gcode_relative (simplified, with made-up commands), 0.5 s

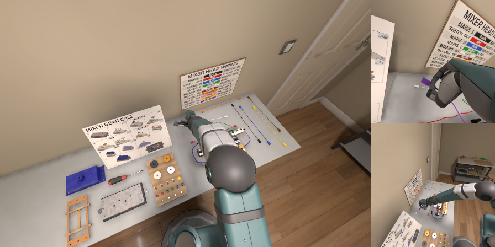R 15 710 182, -25 12 -96, 31 95 4, 0, tips 17 40 107, 19 52 109, 6 45 62. Base. Head 82 58. Camera -50 242 930, 7 52 -85, 99 -14 0

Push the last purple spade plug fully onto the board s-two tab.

G91 G1 X21.8 Y-70.5 Z25.8 A5.4 B-23.3 C19.8 S0.0
M100 (thumb) 2.4 10.9 -11.2
M100 (index) 2.4 -9.2 -11.2
